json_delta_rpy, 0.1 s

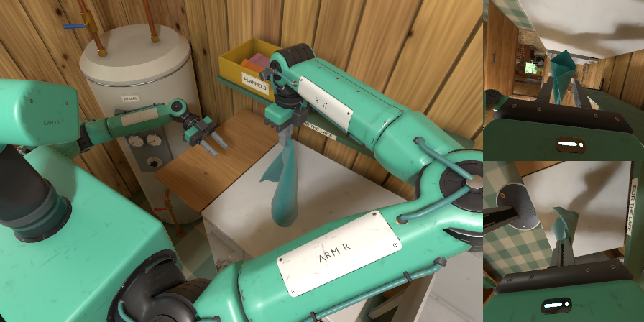R 531 -173 399, 0 -1 -100, 97 -23 0, 3. L 558 81 198, -12 -93 -35, 99 -13 1, 40. Base. Camera 52 -377 899, 54 39 -75, 56 -83 -3

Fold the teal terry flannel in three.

{"right": {"position": {"x": 0.2, "y": 0.1, "z": -0.5}, "rotation": {"roll": 0.0, "pitch": 0.0, "yaw": -2.6}, "grip": 0.00}, "left": {"position": {"x": 1.6, "y": -2.7, "z": -0.9}, "rotation": {"roll": -0.4, "pitch": 0.1, "yaw": 0.0}}}
